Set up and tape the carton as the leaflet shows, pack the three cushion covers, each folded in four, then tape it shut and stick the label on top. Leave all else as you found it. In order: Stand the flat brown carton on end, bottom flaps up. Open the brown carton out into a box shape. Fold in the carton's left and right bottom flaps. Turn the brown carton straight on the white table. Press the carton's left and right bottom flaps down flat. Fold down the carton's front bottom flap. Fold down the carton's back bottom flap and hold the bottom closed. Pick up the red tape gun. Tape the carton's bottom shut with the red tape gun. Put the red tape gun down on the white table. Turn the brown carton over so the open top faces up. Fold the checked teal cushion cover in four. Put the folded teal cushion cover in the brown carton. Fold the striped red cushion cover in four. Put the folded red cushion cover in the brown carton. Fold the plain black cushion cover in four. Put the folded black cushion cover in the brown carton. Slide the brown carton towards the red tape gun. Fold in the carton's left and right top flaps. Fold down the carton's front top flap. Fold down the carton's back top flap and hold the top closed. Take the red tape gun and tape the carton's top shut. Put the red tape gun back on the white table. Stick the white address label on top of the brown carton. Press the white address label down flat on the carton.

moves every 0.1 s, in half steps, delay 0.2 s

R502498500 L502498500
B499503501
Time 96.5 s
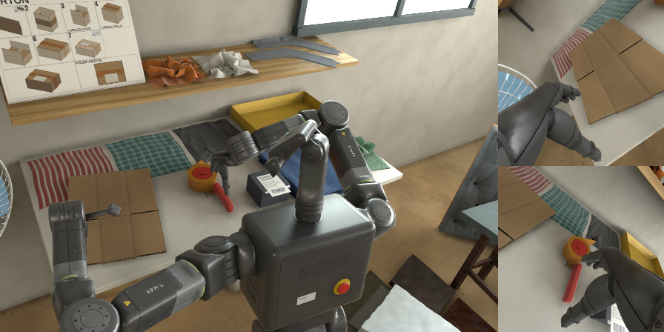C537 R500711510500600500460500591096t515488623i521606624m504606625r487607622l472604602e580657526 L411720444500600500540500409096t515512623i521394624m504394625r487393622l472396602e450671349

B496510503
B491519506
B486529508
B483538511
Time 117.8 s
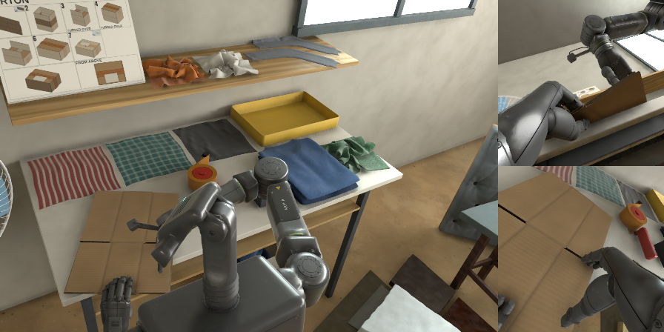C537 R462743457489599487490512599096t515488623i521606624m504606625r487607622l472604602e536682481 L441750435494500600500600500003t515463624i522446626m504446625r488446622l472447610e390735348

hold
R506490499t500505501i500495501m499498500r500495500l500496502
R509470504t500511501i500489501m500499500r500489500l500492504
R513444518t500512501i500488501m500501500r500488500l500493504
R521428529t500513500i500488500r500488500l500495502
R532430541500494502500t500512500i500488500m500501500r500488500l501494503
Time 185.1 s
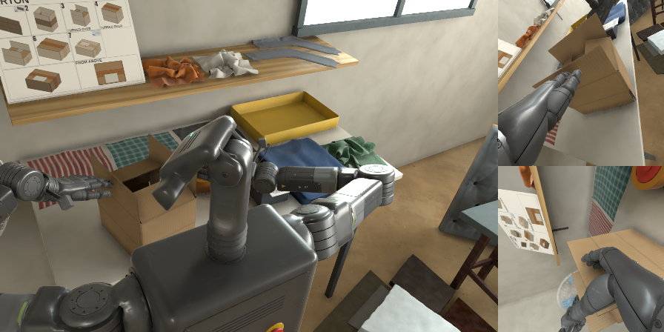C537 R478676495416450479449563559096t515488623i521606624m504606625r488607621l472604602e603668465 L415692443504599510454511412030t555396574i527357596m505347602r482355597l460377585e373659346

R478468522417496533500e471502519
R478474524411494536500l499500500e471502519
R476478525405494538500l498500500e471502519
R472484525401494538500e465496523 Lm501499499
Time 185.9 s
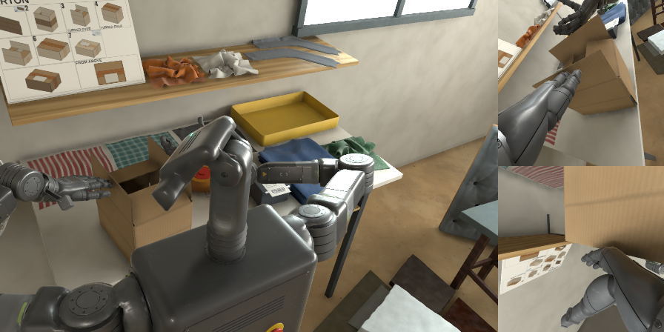C537 R469666509450444566413537466096t515488623i521606624m504606625r488607622l472602603e588667475 L415692443505599510454511412030t555396574i527357596m504346602r482355597l460377585e373659346

R467524506393498536500e461488519 Lm500500499
R467528500395500535500e460484517 Lm500501500
R466536492393504536500e458482518
R469536487396508533500e458478516
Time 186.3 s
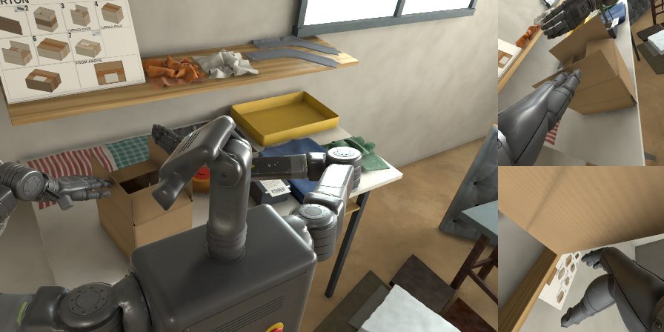C537 R461673513457495590412479457096t515488623i521606624m504606625r488607622l472604602e580664479 L415692443505599510454511412030t555396574i527357596m504347602r482355597l460377585e373659346

R473534487400514530500e462474515 Lm500499500
R481524493408522529500e462474513
R491512506415532526500e463472511
R504498520427540523500e469470508
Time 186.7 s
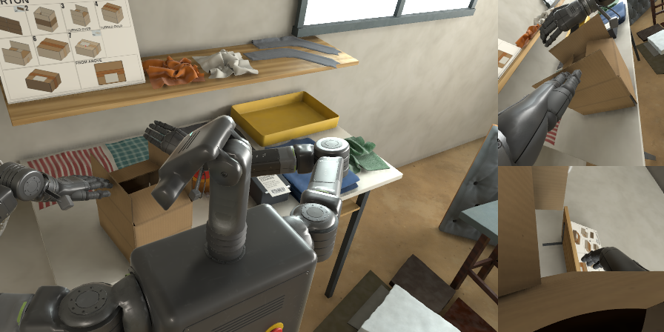C537 R455683511458550576421439497096t515488623i521606624m504606625r488607622l472604602e572659482 L415692443505599510454511412030t555396574i527357596m504346602r482355597l460377585e373659346

R517488527436546520500e479464506
R525484528442548517500e480460504
R531482523445550512500e478458502
R533478514451548509500e478460500 Lm500499499
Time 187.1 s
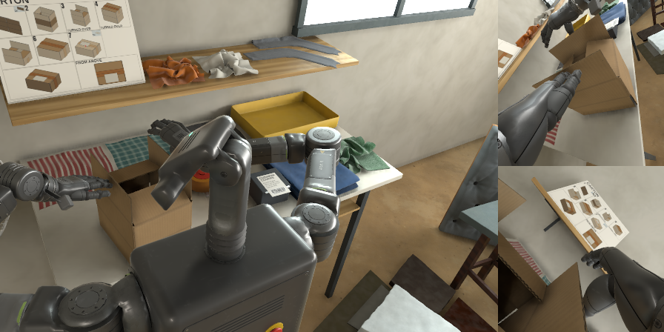C537 R457684515467578553440439552096t515488623i521606624m504606625r488607622l472604602e566652484 L415692443505599510454511412030t555396574i527357596m504346602r482355597l460377585e373660346

R533482502452546507500e482464499 Le500496500
R531482490456540504500e482466499 Lm500501500e500500502
R527482481459532497500e483472497 Lm500502502
R518474474465518488500 Lm501500500
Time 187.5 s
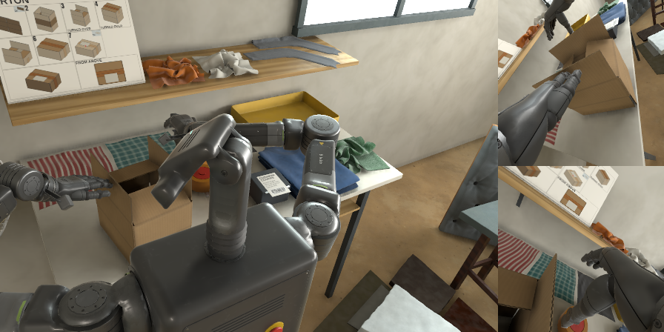C537 R463681516475592531469462587096t515488623i521606624m504606625r488607622l472604602e563644483 L415692443505599510454511412030t555396574i527357596m504346601r482355597l460377585e373659346

R506474466470496481500 Lm500499499
R496470466478478480500e482486499
R491472471487470482500e482498501
R488476478493466485500e486506502
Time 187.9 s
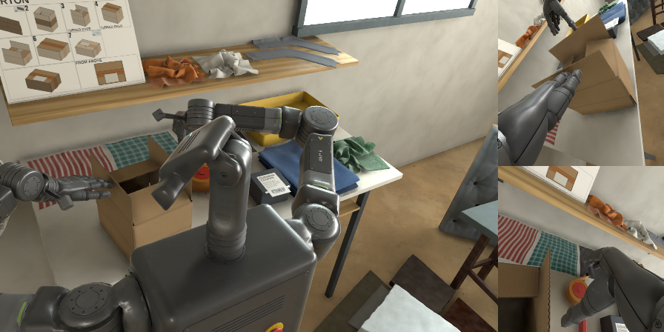C537 R466677510484598512475485596096t515488623i521606624m504606625r488607622l472604602e560640483 L415692443505599510454511412030t555396574i527357596m504347602r482355597l460377585e373659346

R489478484496466489500e490506502
R491480485496470491500e492504501
R493480485499472492500e492504501
R494480487499476496500
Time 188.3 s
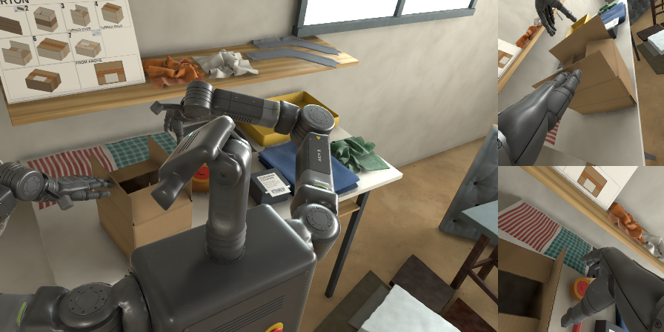C537 R464672505494600502452496588096t515488623i521606624m504606625r488607622l472604602e557640483 L415692443505599510454511412030t555396574i527357596m504346602r482355597l460377585e373659346

R494486491499480496500
R497486492500482498500
R497488492500484498500
R499490496500488500500
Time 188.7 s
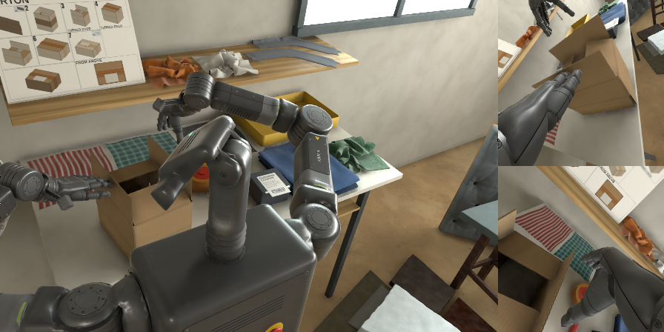C537 R462669503499600500436500577096t515488623i521606624m504606625r488607622l472604602e556640484 L415692443505599510454511412030t555396574i527357596m504346602r482355597l460377585e373659346

R499492496500494500500e494504501
R502496498500498500500e494506501
hold
hold
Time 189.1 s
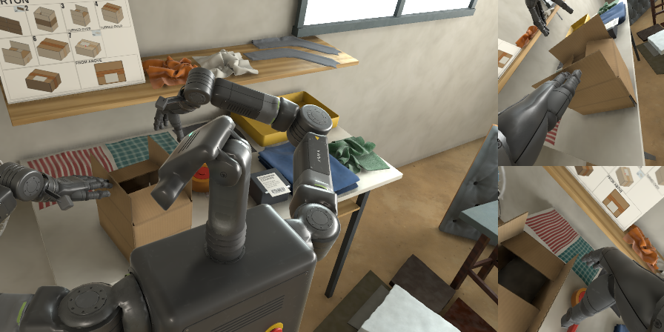C537 R462667502500600500430500572096t515488623i521606624m504606625r488607622l472604602e555641484 L415692443505599510454511412030t555396574i527357596m504346602r482355597l460377585e373660346

hold
hold
hold
hold
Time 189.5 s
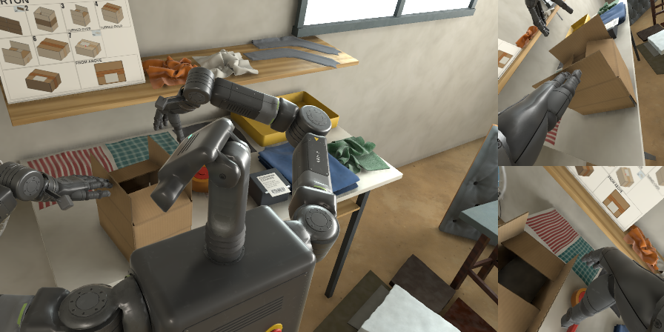C537 R462667502500600500430500571096t515488623i521606624m504606625r488607622l472604602e555641484 L415692443505599510454511412030t555396574i527357596m504346602r482355597l460377585e373660346

R506498499
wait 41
R502498498
R497498492
R489500484500502500500 L500498498500502500500
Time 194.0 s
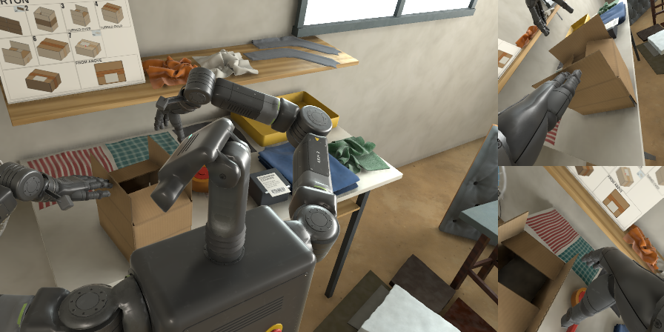C537 R462667502500600500430500572096t515488623i521606624m504606625r488607622l472604602e556641484 L415692443505599510454511412030t555396574i527357596m504346602r482355597l460377585e373660346

R479500473500504500500
R472502467500504500500 L498498498
R469504465500506500500 L498498498500502500500
R471508465500506500500 L498498498
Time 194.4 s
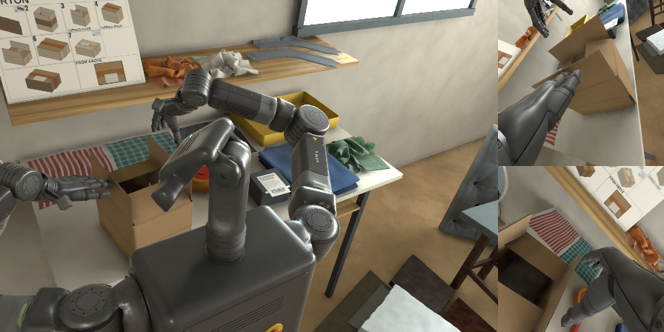C537 R458667498500600500431500573096t515488623i521606624m504606625r488607622l472604602e551640484 L415692443505599510453511412030t555396574i527357596m504346602r482355597l460377585e373660346

R472510467502504500500 L498496498500502500500
R474514468500504500500 L498496498500502500500
R476518470500506500500 L498498500500502500500
R479524473 L496498501500504500500
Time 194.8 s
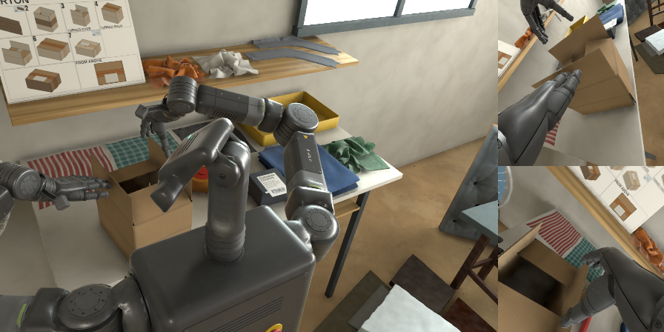C537 R452670491500600500434500575096t515488623i521606624m504606625r488607622l472604602e544640484 L414692442505599509452511413030t555396574i527357596m504346602r482355597l460377585e373660346

R487534482500502500500e482508499 L496498499
R494542491e494516501 L498496498500504500500
R499544496e503518504 L498496498
R502544500 L498498500500502500500
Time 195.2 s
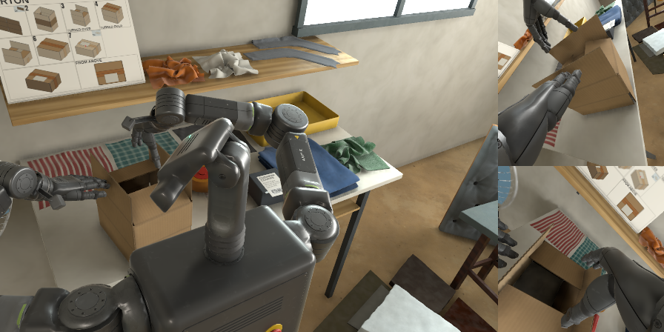C537 R447676486501600500436500577096t515488623i521606624m504606625r488607622l472604602e540642483 L412692442506599509450511414030t555396574i527357596m504346602r482355597l460377585e373660346

R502544500 L498498500500502500500
R504546497 L498498498
R504544497 L498498498500502500500
R504544499 L498498498500504500500
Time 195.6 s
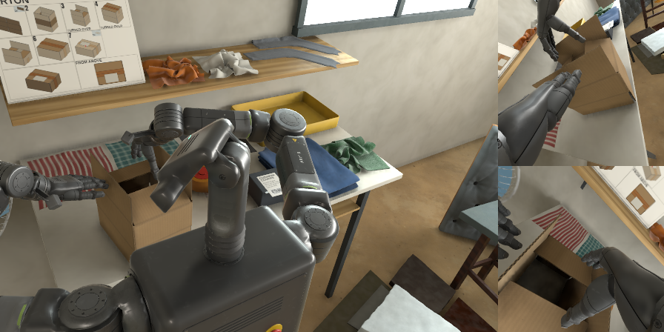C537 R447685486500600500436500577096t515488623i521606624m504606625r488607622l472604602e540645484 L411692443506599509449511415030t555396574i527357596m504346602r482355597l460377585e373661346

R502544500 L498496500
R502544500 L498498500
R502536500 L500498500500502502500
R504526499 L500498498
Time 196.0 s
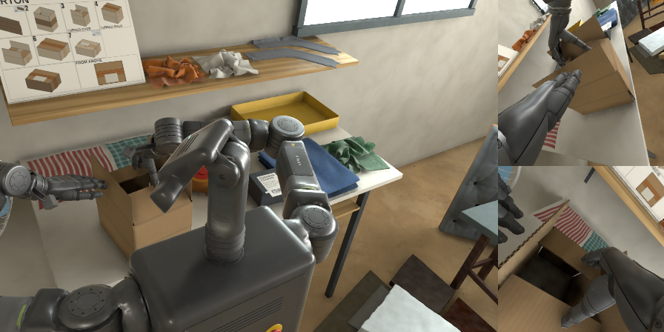C537 R447695486500600500436500577096t515488623i521606624m504606625r488607622l472604602e541651485 L410692442506599509447511416030t555396574i527357596m504346602r482355597l460377585e373661346

R504514499
Rt501500500
hold
hold
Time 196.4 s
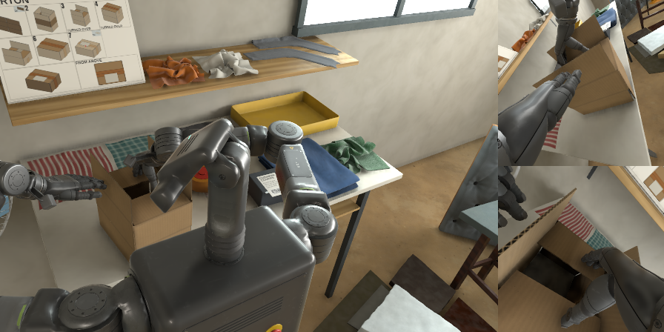C537 R447700486500600500436500577096t515488623i521606624m504606625r488607622l472604602e541654485 L410692442506599509446511416030t555396574i527357596m504346602r482355597l460377585e373661346

hold
Rm499500501
L504498501
hold
L504496499
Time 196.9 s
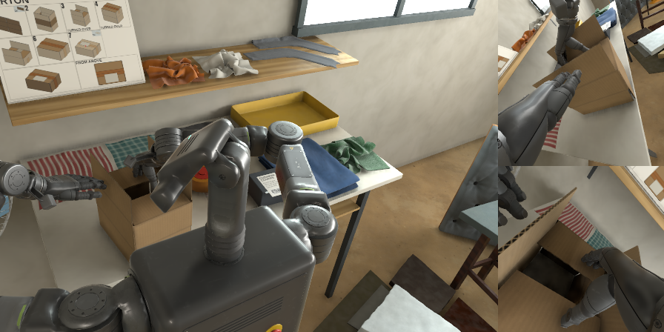C537 R447701486500600500436500577096t515488623i521606624m504606626r488607622l472604602e541654485 L410692442506599509446511416030t555396574i527357596m504346602r482355597l460377585e373661346

hold
hold
Rm500500499 L504498499
hold
hold
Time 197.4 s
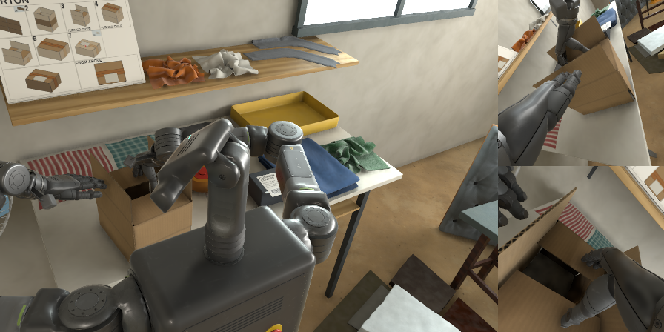C537 R447701486500600500436500577096t515488623i521606624m504606626r488607622l472604602e541654485 L410692442506599509446511416030t555396574i527357596m504346602r482355597l460377585e373661346

hold
hold
L507494503498500500500
L512490508496500501500
Rt501501499 L519488513494500503500
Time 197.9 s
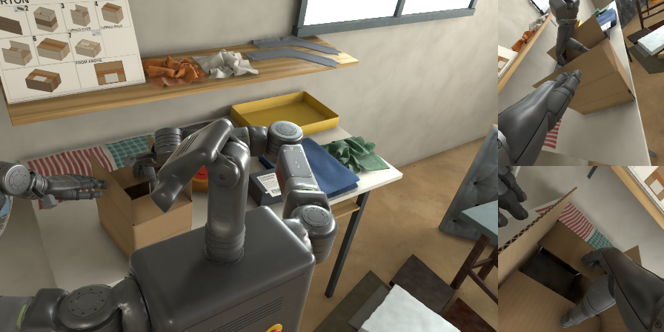C537 R447701486500600500436500577096t515488623i521606624m504607625r488607622l472604602e541654485 L410692442506599509446511416030t555396574i527357596m504346602r482355597l460377585e373661346

Rm500500501 L526488518493500505500
Rt501501500 L528492519493500505500
Rt501501501 L528494521493500505500m501500500
Rt501503501 L528496521493500505500
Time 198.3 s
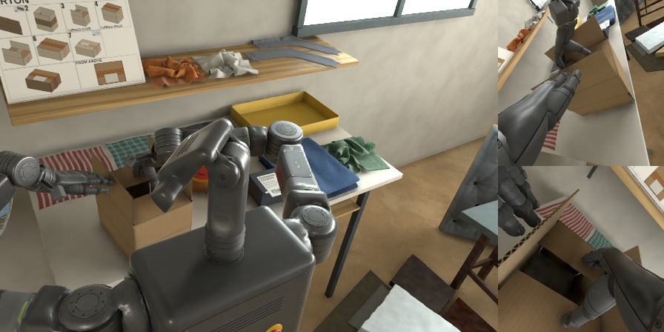C537 R447701486500600500436500577096t515489622i521606624m504607625r488607622l472604602e541654485 L414690446503600504446505416030t555396574i527357596m503347602r482355597l460377585e374659353

Rt501504501m500499500 L528498521m502500500
Rt501504501 L528502519496502503500
Rt501503501m501499500 L528506517e505494528
Rt501501500 L526512518
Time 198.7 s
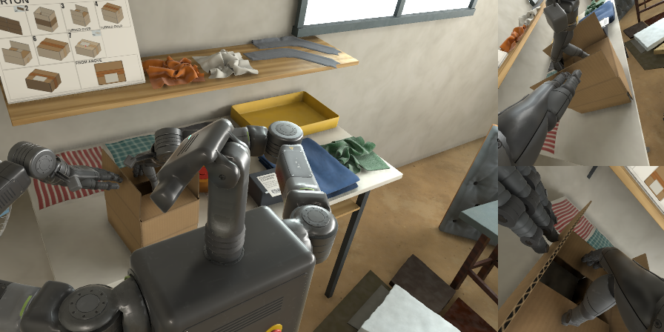C537 R447701486500600500436500577096t515491623i521606624m503607625r488607622l472604602e541654485 L419690450501600501446501416030t555396574i527357596m503347602r482355597l460377585e375658361

Rm501499500 L523516514m503500499
L518516511
L512512508m502499499
L507506503
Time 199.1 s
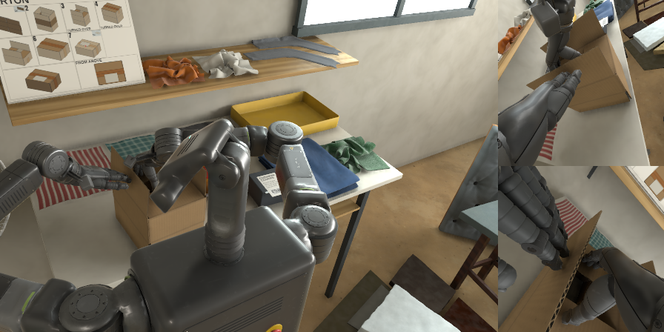C537 R447701486500600500436500577096t515492623i521606624m504606625r488607622l472604602e541654485 L424693453500600500446501416029t555396574i527357596m505348603r482355597l460377585e376659365

Rt502500500
L504498499
hold
Rm500501500
hold
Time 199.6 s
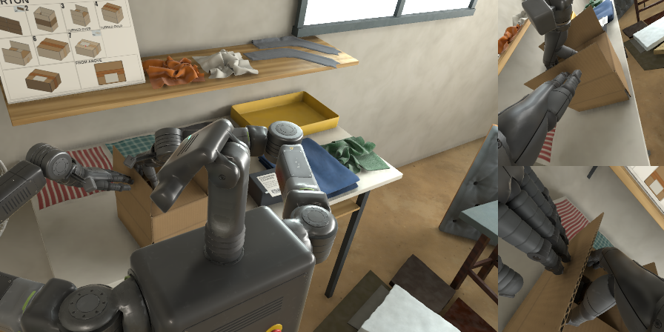C537 R447701486500600500436500577096t516492623i521606624m504606625r488607622l472604602e541654485 L424694454501600500446501416030t555396574i527357596m504347602r482355597l460377585e376659366

hold
Lm500499499
Rt500501500
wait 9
Rt499500500
hold
hold
Rm499500500
hold
hold
Rt501501500
Lm501500499
Rm501500500
hold
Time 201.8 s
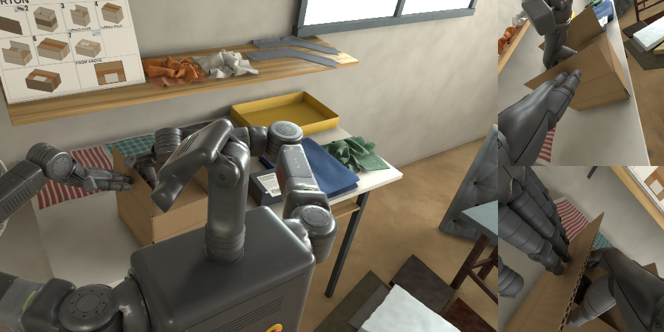C537 R447701486500600500436500577096t515492623i521606624m503607625r488607622l472604602e541654485 L424694454500600500446501416030t555396574i527357596m504347602r482355597l460377585e376659366

Lm501500500
Lm501501500
Rt501500501
Lm501500500
Lm501498499
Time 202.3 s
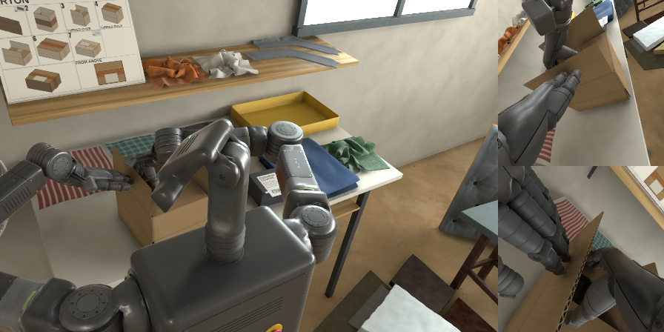C537 R447701486500600500436500577096t515492623i521606624m504607625r488607622l472604602e541654485 L424694454500600500446501416029t555396574i527357596m504348602r482355597l460377585e376659366

Lm501499500
hold
hold
Rm500499500 Lm501499499
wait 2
Lm501498499
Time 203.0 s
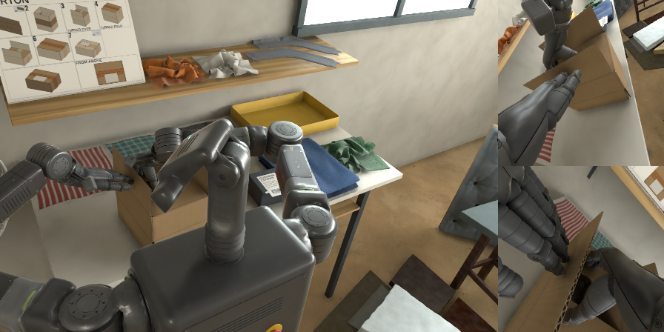C537 R447701486500600500436500577096t515492623i521606624m504606625r488607622l472604602e541654485 L424694454500600500446501416029t555396574i527357596m505348603r482355597l460377585e376659366

hold
Lm500497497
Lm500496495
R506500501 Lm500497496
R511500506 L502496500
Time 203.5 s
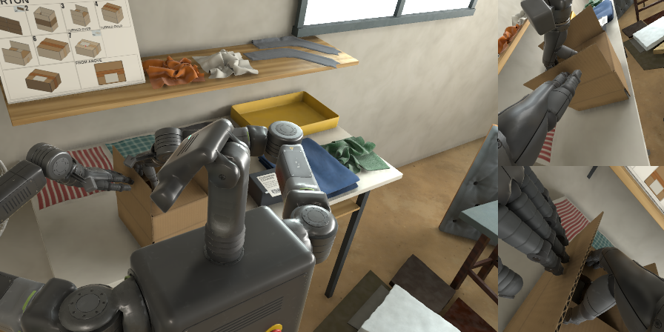C537 R447701486500600500436500577096t515492623i521606624m504606625r488607622l472604602e541654485 L424694454500600500446500416029t555396574i527357596m505347604r482355597l460377585e376659366

R517500513e516496501 L500496500m501498497
R524500520500502500500m499500500e525494502 L500494500m500497496
R529500523 L500494500502500500500m500498497
R528500521 L500496500
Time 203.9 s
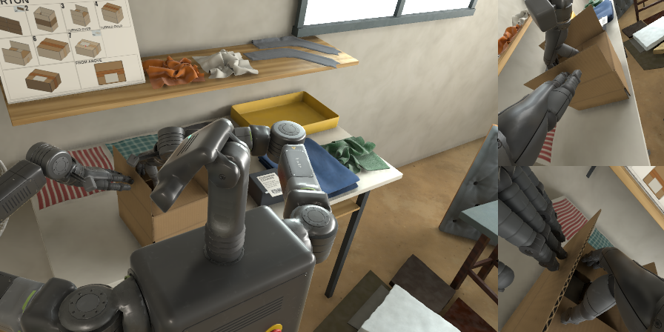C537 R450701489500600500437500577096t517491623i521606624m504606625r488607622l472604602e544653485 L424694454500600500446500416030t555396574i527357596m505346602r482355597l460377585e376659366

R528500521 L500494500502502500500
R526500522 L500492500502502498500m500499498
R526500522500502500500t498501499 L498492500504500497500
R528502521 L498490500504500497500m500499498
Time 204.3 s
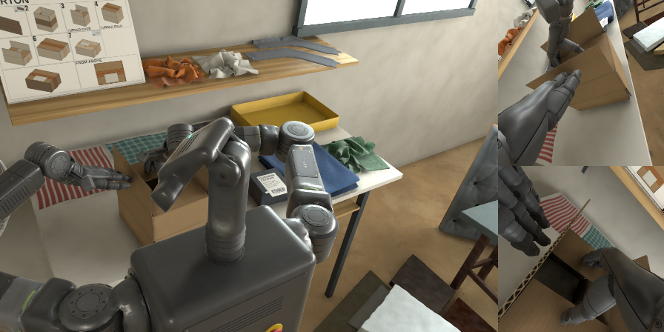C537 R455701493500600500437500577096t517491623i521606624m504606625r488607622l472604602e550654485 L424693454501600502445502416029t555396574i527357596m505348604r482355597l460377585e376659365

R521510516t498501500m500500501 L500488500506500497500
R514520508 L500488500508500497500
R507528503 L500490498506500497500
R504534501 L500490498506500497500
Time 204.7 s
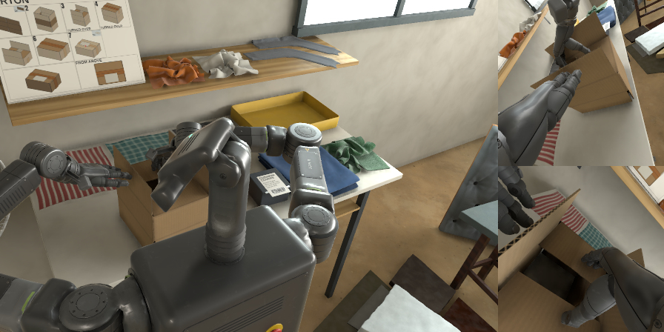C537 R459702496500600500437500578096t516492623i521606624m504606626r488607622l472604602e554655485 L423691455504600506445507417028t555396574i527357596m505349606r482355597l460377585e375659364

R502532502 L502492500504500497500
R502524500m500499500 L502496500502500498500
R502516498
Rt499501500m500499500 L502498498502500500500
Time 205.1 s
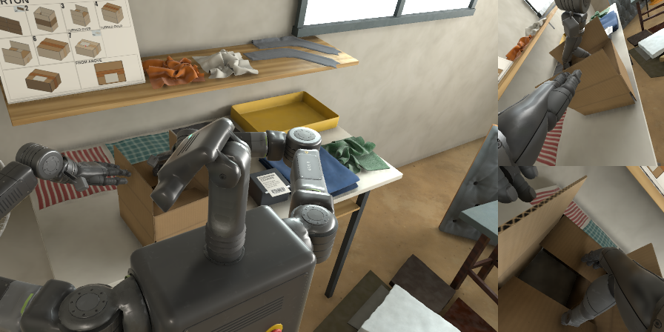C537 R459708497500600500438500578096t515491623i521606624m504607626r488607622l472604602e554658485 L423690455506599508445510417028t555396574i527357596m505350606r482355597l460377585e375660362

hold
hold
hold
hold
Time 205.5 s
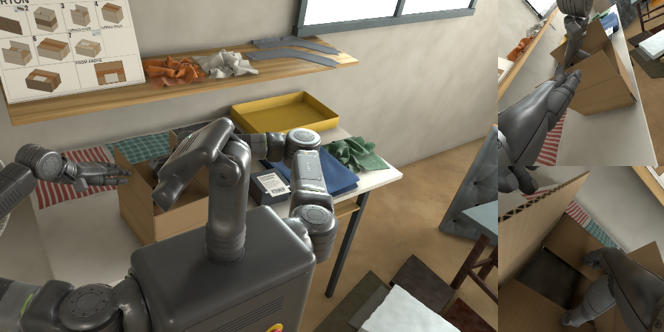C537 R459709497500600500438500578096t515491623i521606624m504606625r488607622l472604602e554659485 L423690455506599509445511417028t555396574i527357596m505350606r482355597l460377585e375660362

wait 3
Rt500501500 L509496504498500500500
L514494510496500503500
Rm500500499 L519494513494500503500
L518496511494500503500
L518496511496500503500
L518498511496500503500
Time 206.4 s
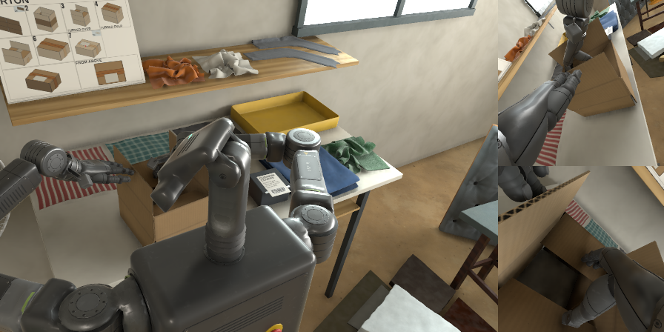C537 R459709497501600500438500578096t515491623i521606624m504606625r488607622l472604602e554659485 L425689457505600506445508417028t555396574i527357596m504350606r482355597l460377585e376659367

L519502513496502503500m500496495
Rt502500500m500501501 L519504513496502503500m501496494
L518506511495500505500m501496494
L518508511m501496494
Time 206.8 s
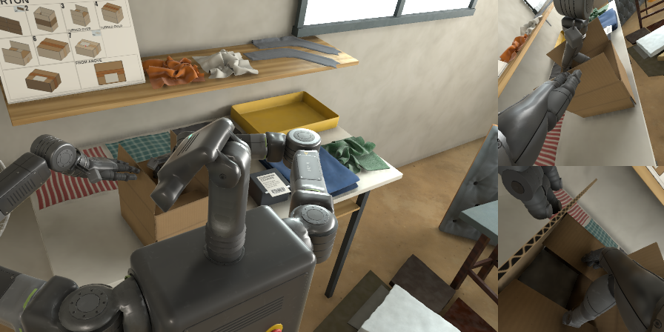C537 R459709497501600500438501578096t514492623i521606624m504605624r488607622l472604602e554659485 L429689459503600504445505417028t555396574i527357596m504349606r482355597l460377585e378658371

Rt503500500 Lm501497494
Rm501502500 Lm501497493
hold
Rt503499500
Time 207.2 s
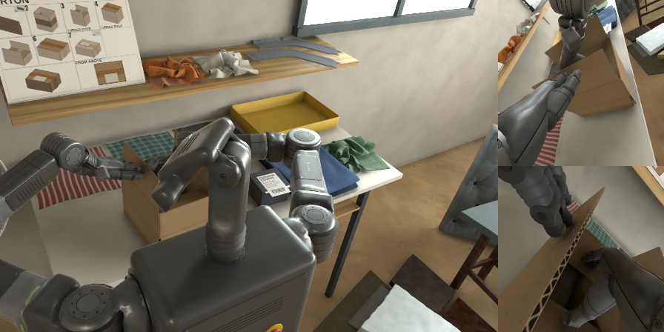C537 R459709497501600500438501578096t514493623i521606624m503605625r488607622l472604602e554659485 L431690461502600503445503416030t555396574i527357596m504347602r482355597l460377585e378658374

Rm501502500
Lm502499498
Rt503499500 Lm502499499
Lm502499500
Rt504499500m501503499
Lm502499501
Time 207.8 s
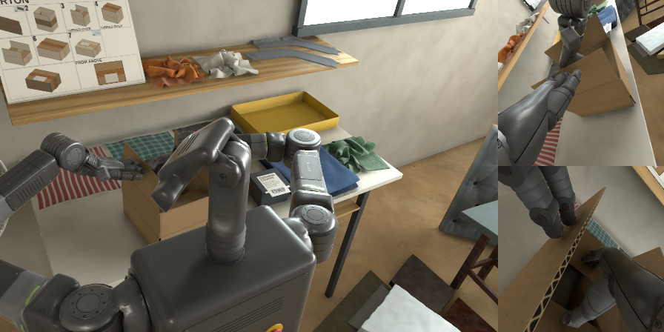C537 R459709497501600500438501578096t515492623i521606624m504606626r488607622l472604602e554659485 L431690461502600503446503416030t555396574i527357596m504347599r482355597l460377585e379658374

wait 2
Rm501502500 Lm501500501
Rt502499500
Lm501501501
Rm500502500 Lm501501501
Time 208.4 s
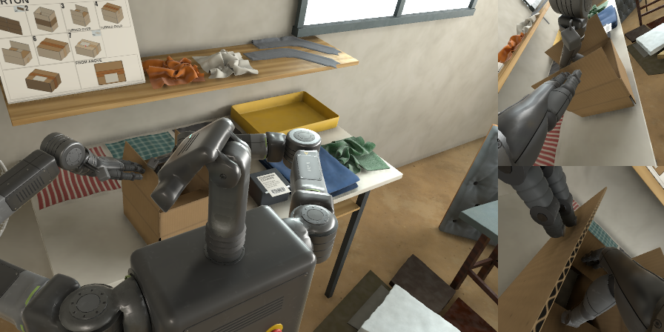C537 R459709497501600500438501578096t517492623i521606624m505607625r488607622l472604602e554659485 L431690461502600503446504416030t555396574i527357596m504346601r482355597l460377585e378658374

Rt501499500
Lm502501502
hold
Rm500502500
Lm502500500
hold
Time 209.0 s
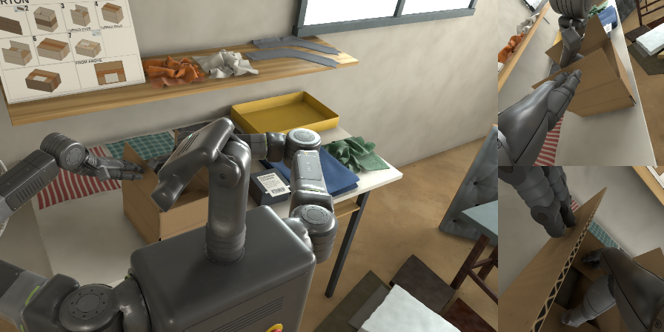C537 R459709497501600500438501578096t517492623i521606624m504606625r488607622l472604602e554659485 L431690461502600503446504416030t555396574i527357596m504347602r482355597l460377585e378658374

Rt500499500
Rm500502500
hold
Rm500502500 Lm501500500
hold
Lm501500499
hold
Rt500499500 Lm501501500
Lm501501501
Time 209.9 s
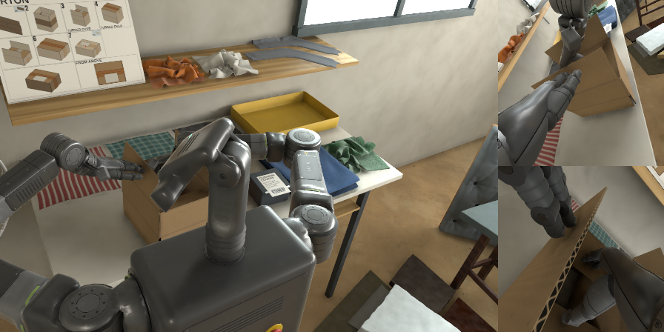C537 R459709497501600500438501578096t516493623i521606624m504607626r488607622l472604602e554659485 L431690461502600503446504416030t555396574i527357596m504346601r482355597l460377585e378658374

Lm501500500
hold
Lm501500500
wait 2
Rm501501499 Lm502500501
hold
Lm502501502
hold
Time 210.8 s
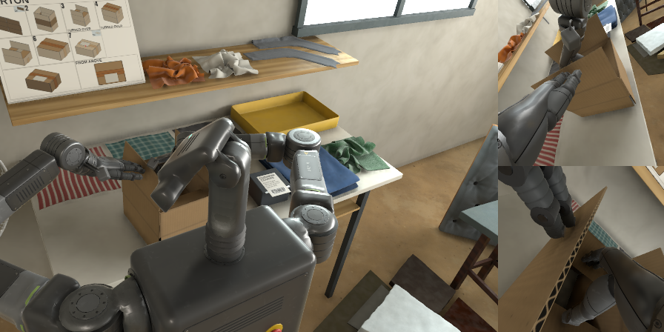C537 R459709497501600500438501578096t515493623i521606624m504606625r488607622l472604602e554659485 L431690461502600503446503416030t555396574i527357596m504346601r482355597l460377585e378658374

hold
Lm501500500
Rm500501500
R502498500 L495498497
R502496500 L482496493m501499499
R502494500 L474494491m501499499
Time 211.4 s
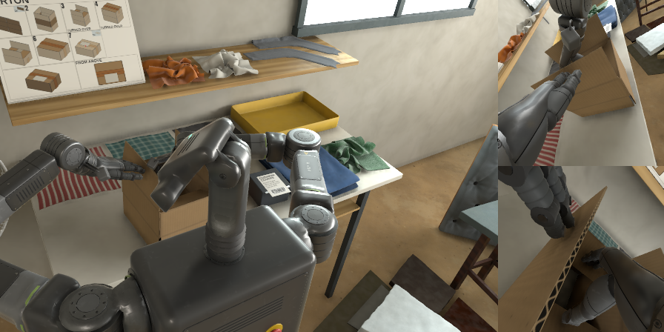C537 R459709497501600500438501578096t515493623i521606624m504606625r488607622l472604602e554659485 L431690461502600503446503416030t555396574i527357596m504347602r482355597l460377585e378658374

R504494501t501499500m500501501 L472492493498502500500m501500500
R507490503 L478492504504504497500m500501501
R507486505e508488501 L486492515509506492500m499500499
R507484507 L492494522516508487500m499500499
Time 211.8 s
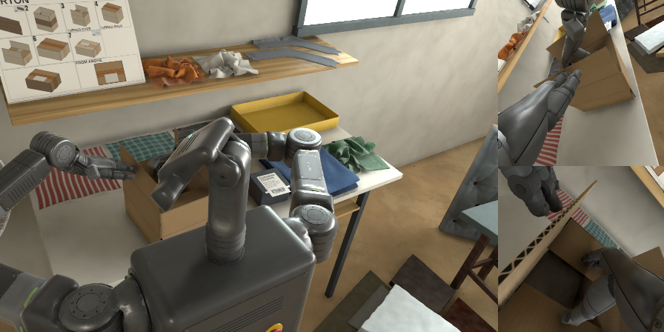C537 R460708497501600500437501578096t517492623i521606624m505606625r488607622l472604602e555658485 L425689460502600502445503417030t555396574i527357596m506347602r482355597l460377585e378658371

R507486505t499500499 L494496521520510484500e498522488
R507486505 L496496521523512484500
R507488503m499502499 L500498520523512484500
R509488504t499500500 L504500524520510486500
